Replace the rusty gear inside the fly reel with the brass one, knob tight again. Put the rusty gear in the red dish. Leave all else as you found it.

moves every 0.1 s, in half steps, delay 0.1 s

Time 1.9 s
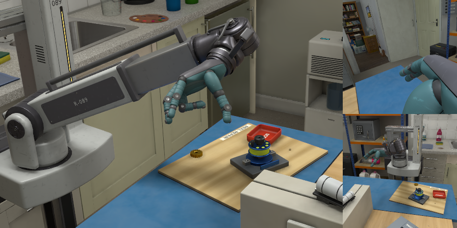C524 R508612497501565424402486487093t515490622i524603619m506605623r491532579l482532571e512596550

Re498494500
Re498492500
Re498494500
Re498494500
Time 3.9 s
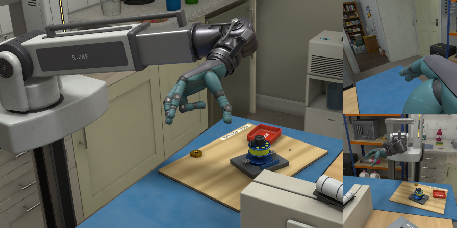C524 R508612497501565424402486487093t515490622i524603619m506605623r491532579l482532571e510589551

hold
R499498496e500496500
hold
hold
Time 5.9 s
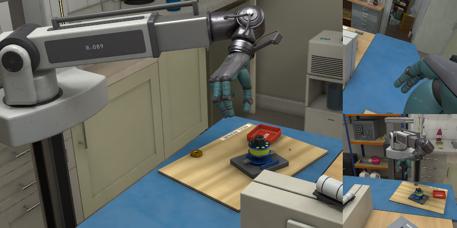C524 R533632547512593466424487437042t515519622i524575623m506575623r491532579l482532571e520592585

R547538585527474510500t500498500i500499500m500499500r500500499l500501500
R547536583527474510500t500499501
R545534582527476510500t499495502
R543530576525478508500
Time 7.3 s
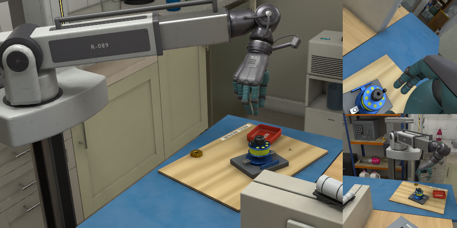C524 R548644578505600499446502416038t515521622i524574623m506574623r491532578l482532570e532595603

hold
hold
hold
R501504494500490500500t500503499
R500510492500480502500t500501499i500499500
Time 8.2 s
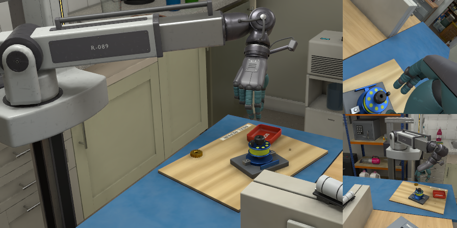C524 R548647576503600500463501407036t515522622i524573623m506574623r491532578l482532570e528597602

R501516485500464500500
R501516485500464500500
R501516485499462502500
R501516485499464502500
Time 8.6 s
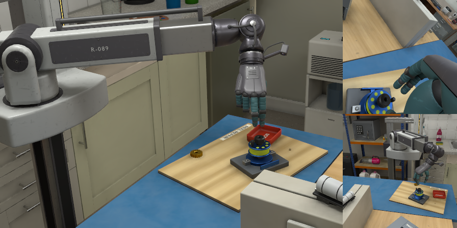C524 R548650573502600500489501401036t515522622i524573623m506574623r491532578l482532570e521600601

R501516485500464502500
R499516486500464502500
R499514488500468500500
R500512490500476500500
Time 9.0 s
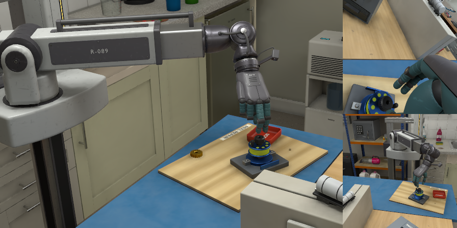C524 R548654571500600500516500401036t515522622i524573623m506574623r491532578l482532570e515603598

R500508492500486500500
hold
hold
hold
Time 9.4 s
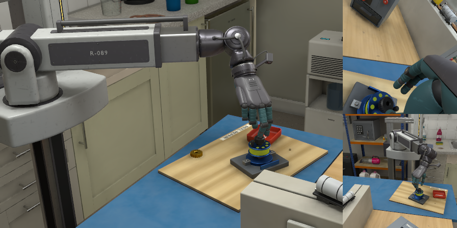C524 R548655569500600500528500404036t515522622i524573623m506574623r491532578l482532570e512605596

R500514498
R500528500t500502500m500498500
R502534500t500505500i500496500m500495500
R502532500t500505500
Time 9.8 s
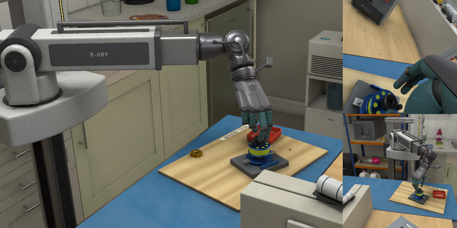C524 R548659570500600500527500404035t515523622i524573623m506573623r491532578l482532570e512607596

R501522498t500505500i500496500m500495500
Rt500504500i500496500m500496500
Ri500496500
Rt500503499i499500500
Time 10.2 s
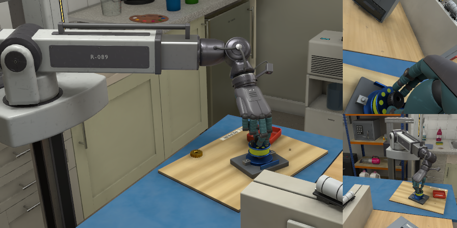C524 R549663570500600500527500404024t515528622i524567623m506566623r491532578l482532570e512611596

Rt501511496i499497499m500496498r500499497l501499498
Rt502520492i499493498m500491496r500499496l501499496
Rt503525489i499489497m500489495r500499496l502499496
R499498496500496500500r500499496l502499496
R501498496500482500500t502524490i499491498m499489496r500499496l502500496
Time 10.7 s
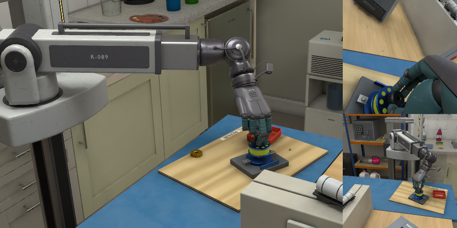C524 R549663570500600500527500404018t516531621i523564622m506564622r491531575l482531567e512611596

R501498496500462500500r500499496l501499496
R501498496500438502500r500499496l501499496
R499500496500418502500r500499496l500499496
R499500496500408500500
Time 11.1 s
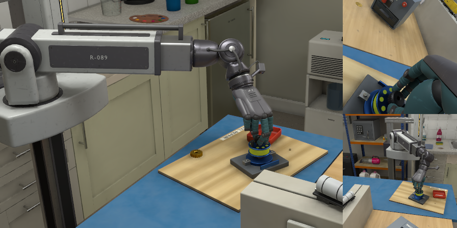C524 R548663570499600500550500414017t516532621i523564622m505564622r492530571l484530562e506611593

R499500496500408498500r500499496
R501500496502408500500r500499496l500501499
R501500496502406500500
R501500496502406500500t501522490r500500496l501501499
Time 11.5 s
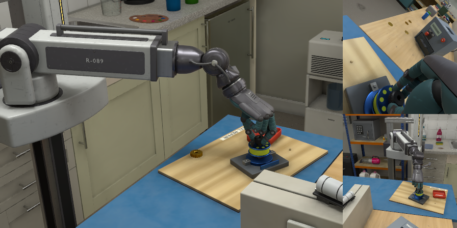C524 R548663570499600500592501462017t516532621i523564622m505564622r492528568l483530558e497610582

R501500496502408500500
R501500496502408500500
R501502498502406500500
R501502498502406500500t500522491r500501497
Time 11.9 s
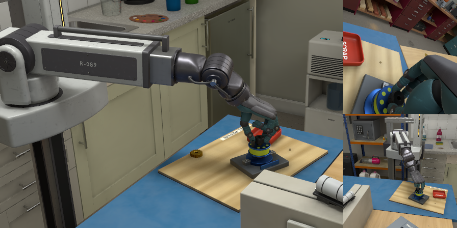C524 R548663570499600499597501526017t516532621i523564622m505564622r492528565l484531557e499610567

R501500498502408501500
R501500498500406502500
R501500496500406502500
R501500496502406501500
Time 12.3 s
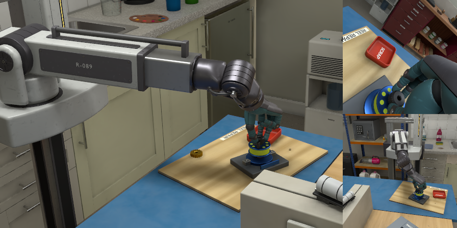C524 R548663570500600499560501580017t516532621i523564622m505564622r492529564l484531556e511611555

R501500498502408501500
R501500498500406502500t500521492m501490496l500500501
R500500498500410502500
R501500498500426502500
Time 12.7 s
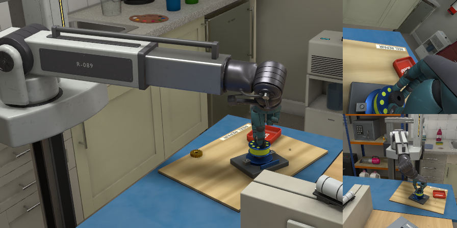C524 R549663570501600500498500600017t516532621i523564622m505564622r492529564l483531556e529611551

R501500498500446502500t500516494i499494498m500492497r500500499
R499500496500470502500t500505498i500498499m500497499l501500500
R499498496t501500500i500501500m499500500r500500501l501500500
R500498498t500499500m499500500r499500500l501500500
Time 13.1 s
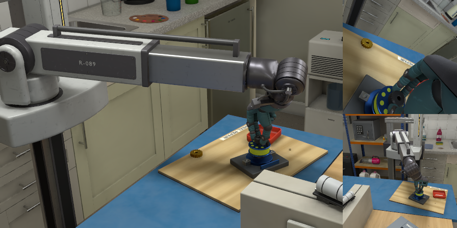C524 R549663570500600500459500591018t515532621i523564622m506565622r492529564l483531556e539611554

Ri500501500m500501500r499500500l500500501
Rt500499500i500501500r500500499l499500500
Rt500498499i500503500m500503499l500501500
Rt500493500i500506501m500506500r500500503l500500504
Rr499501506l500500505
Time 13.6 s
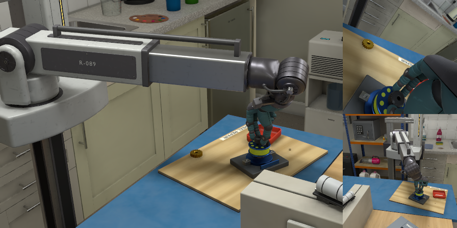C524 R549662570500600500458500591023t516529621i524566622m506567622r492529564l482531556e540611554

Rt500496501m501503501l500500509
R500484498l500500507
R500462498r500501503l500501507
R500462498500524498500r500501503l500501506
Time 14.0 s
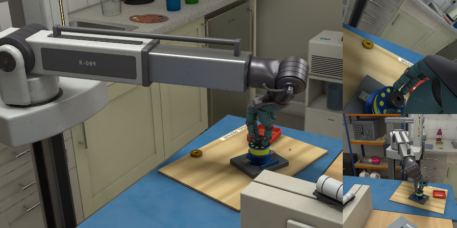C524 R549661570500600500458500591033t515523622i524571623m506572623r492530571l482531564e540610554

R500482498500556500500r500501503l500502505
R497496497500586500500r500501503l501501503
R499500496500606500500r500500502l501501502
R500500498500616498500r500500502
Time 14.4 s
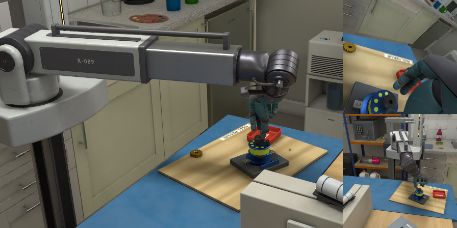C524 R549657570500600499492501600033t515523622i524571623m506572623r492531576l482532569e531606551

R500500498500616498500l500500501
R498500499501616496500
R498500499499618496500
R497498497500618498500
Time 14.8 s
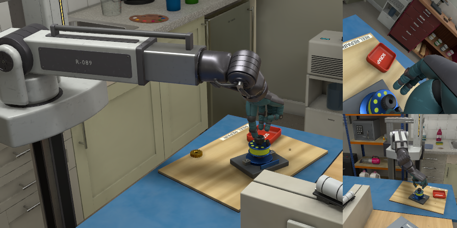C524 R549657570499600500568501574033t515523622i524571623m506572623r492531578l482532570e510606556

R499498496500618498500
R500498498497616497500
R502498500497616497500
R502498500497616497500
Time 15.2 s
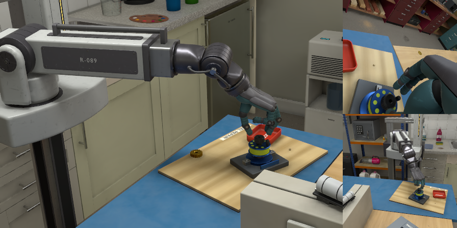C524 R548657570498600501600502499033t515523622i524571623m506572623r492531578l481532570e497605572

R501498498498618499500
R501498496498618499500
R501498496498620499500
R501498498498616499500
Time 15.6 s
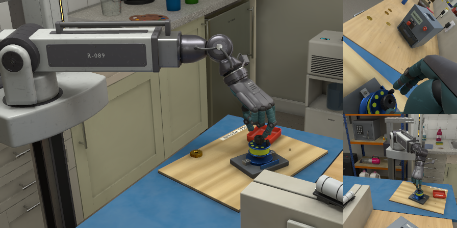C524 R548657570499600502567502426033t515523622i524571623m506572623r492531578l481532570e502605590

R501498498498616500500
R501500498499618502500
R501500498499618502500
R501500498499608502500
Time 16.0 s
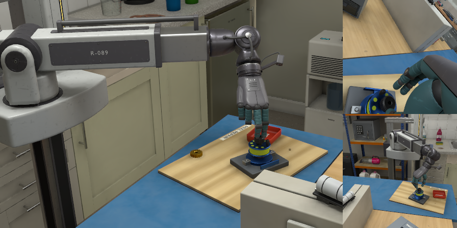C524 R548656570501600501490501401033t515523622i524571623m506572623r492531578l481532570e521605598

R501500496500596502500
R501500496500564502500
R501498498501528504500
hold
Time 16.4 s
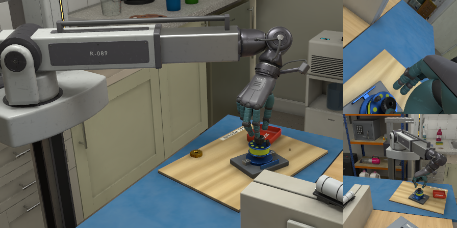C524 R549657570501600500432501427033t515523622i524571623m506572623r492531578l481532570e539605594

R500500498
R499500496500500500500
hold
R500504498t500503500i500496500m500497500
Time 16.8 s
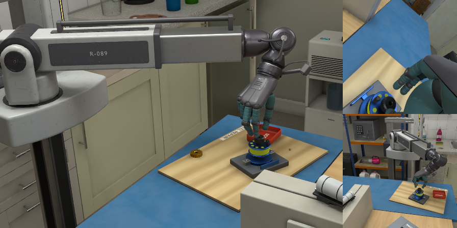C524 R548656570500600500429500429033t515523622i524571623m506572623r492531578l481532570e540605593

R500514500t500505500i500494500m500495500
R502524500t500505500i500493500m500495500
R501528498t499505500i500495500m500495500
R500526498t500502500m500498500
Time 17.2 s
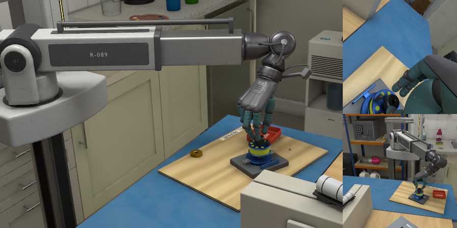C524 R549660570500600500429500429023t516528622i524565623m506567623r492531578l481532570e540608593

R500516498t500505498i500496499m500497499r500500499
Rt501509497i499495499m500497499r500499496l501500497
Rt501511497i499493499m500495499l502499496
Rt501511497m500495499r500499496
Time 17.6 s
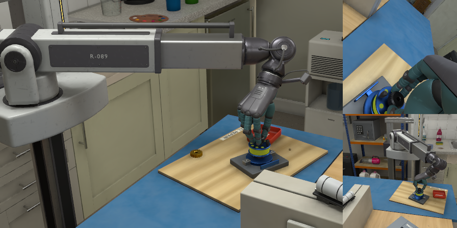C524 R549663570500600500429500429019t515530622i524564623m506564622r492531576l482532569e540611594

R500500498500486500500t502512496i499492498m500495498r500499496l502499496
R500500498502446500500t502513496r500499496l502500496
R500500498502408500500t502512496r500499496l501500496
R500500498500388500500r500499496l501500496
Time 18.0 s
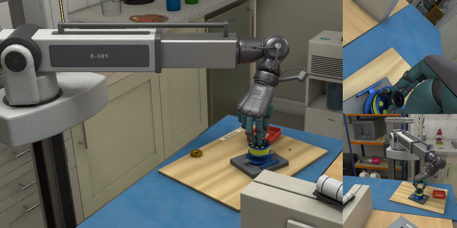C524 R549663570500600501449501414018t515530622i524563623m507564622r492530572l483531563e537611595

R501500498498384500500t502515495i499490498m499494498r500499496l500500496
R501500498500382500500t502517495m499493498r500499496
R500500498500382500500t502518494i498489497m499492497r500499496l500500497
R499500496500384498500t502517494m500493497r500500496
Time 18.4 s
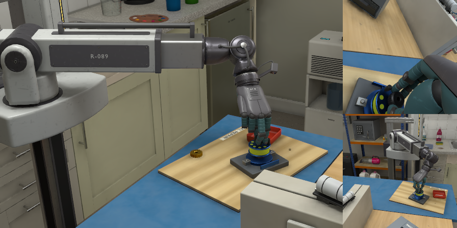C524 R549663570499600501528501404017t515530622i524562623m506563622r492529567l483531559e515610597

R500502498500384498500t502514495i498492498m500495498
R500502498502386500500r500500497
R499502496502388500500t501515495i498490498
R499502496502390500500t501515495m500494498r499500498
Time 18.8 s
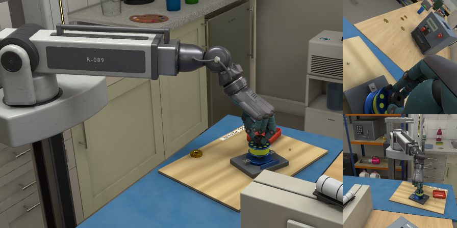C524 R549662571498600500590501456018t516531622i524563623m506563622r492528564l483531557e499610585

R499502496502390500500
R501502496502386500500
R501502496504384499500t501513496i499491498m500495498
R501502496504382501500t500512496i499492498m501496498
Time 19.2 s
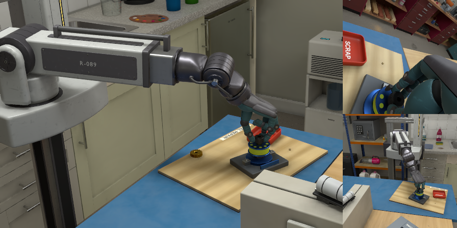C524 R549662571499600498594501533017t516530622i524563623m506563622r492528564l483531556e499610568

R501502496502382501500t500512497m501497499
R501502498502382501500t500511497i499493499
R501502496503384503500
R501502496503384503500t500511497i499494499m500497499
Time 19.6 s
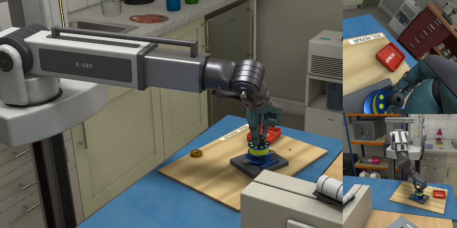C524 R548662570501600499538501592018t515530622i524562623m506563622r492528564l483531556e515610554

R501502496501392504500t500508498i499496499m500498499
R501500496501432504500t500503500i499499500m500499500r500500499
R501496498501472504500t500499500i500501500m500501500r500500501
R500484498r499500500
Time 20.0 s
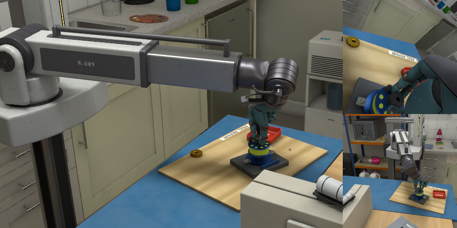C524 R549662570501600499479501598019t515529622i524563623m506563622r492528564l483531556e534610553

R499472496502504501500t500499500m500501500r500500499
R499476496502530500500i500501500m500501500r500500499
R500490498500558500500t500497500i500504500m500504500r500500502l500500502
R500498498500586500500t500495499i500508500m500507500r500500503l500500505
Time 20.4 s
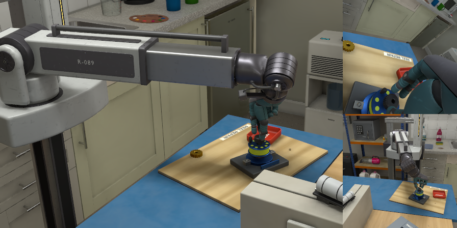C524 R549658570500600500491500600022t515528622i524564623m506565622r492528564l483531557e532607552

R500500498500606498500t500496500i499507500r500502509l500501510
R500500498500616498500t500498500r500501506l500501507
R500500498500616498500r500501504
R500500498500618498500r499501503l500501502
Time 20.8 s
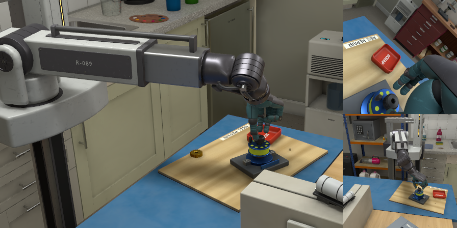C524 R549658570499600499561501579033t515523622i524572623m507571622r492529573l482531565e514607554

R498500499499618496500l500501502
R498498499499618496500r500501503l500501502
R500498498499618496500r500501503l500501502
R501498498500614498500l500500504
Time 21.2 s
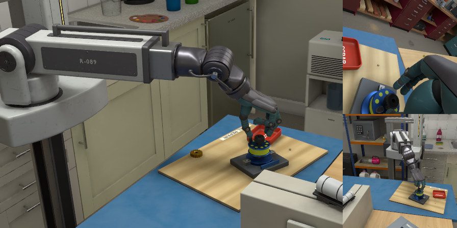C524 R548658570499600500600501507033t515523622i523572623m506571622r492530576l482532567e498607569

R502498500498612499500
R502498500498612499500
R501498498498616499500
R501500496498618499500
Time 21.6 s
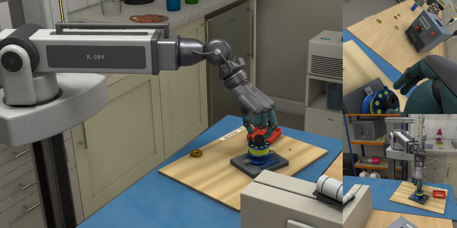C524 R549658570499600502575502433033t515523622i523572623m506571622r491531578l482532570e499607586

R501500496498618500500
R501500498498618500500
R501498498499616502500
R501498498499604502500
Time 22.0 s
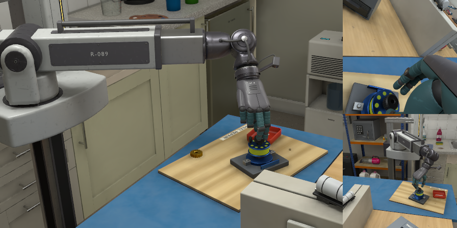C524 R549658570501600501501501400033t515523622i523572623m506571622r491531578l482532570e516607597

R501500498499584502500t500502500i500497500
R500510498499564502500t500505500i500493500m500496501
R500522498500548502500t500506500i500493500
R500522498500526502500t500505500i500494500m500496500
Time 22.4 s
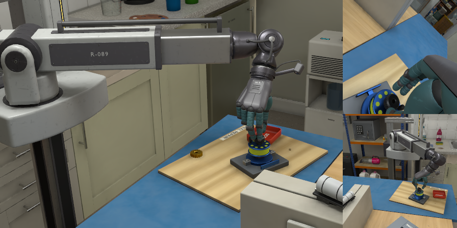C524 R549660570501600500448500415027t515526622i524567623m506569623r491531578l482532570e533607597

R501514498500510502500t500505500m500495500
R500506498t501506498i500495499m500496499r500500499l501500500
Rt501512496i499492499m500494498r500499496l501500497
Rt502516494i498489498m499493497l502499496
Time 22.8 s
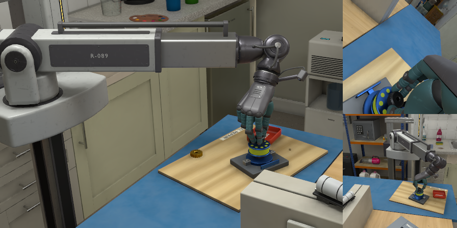C524 R549662570500600500441500419019t515530622i524564623m507564623r491531577l482532569e537610596

Rt502516494r500499496
R500500498500494500500t502517494i498489497m499493497r500499496l502500496
R500500498502458500500m500494498r500499496l502500496
R499500496502416500500t502516494r500499496l501499496
R499500496500392500500t503517494i499488497r500499496l501499496
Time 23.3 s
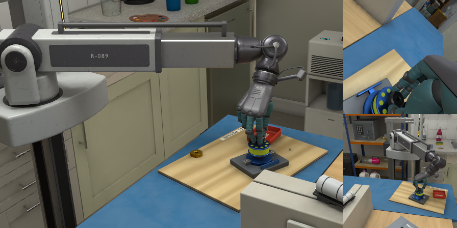C524 R549662570500600500451500413018t515531621i523563623m506563622r492530573l483531564e534610597

R500500498498386500500
R500500498500382500500r500499496l500500497
R499502496500382500500r500499496
R499502496500382500500
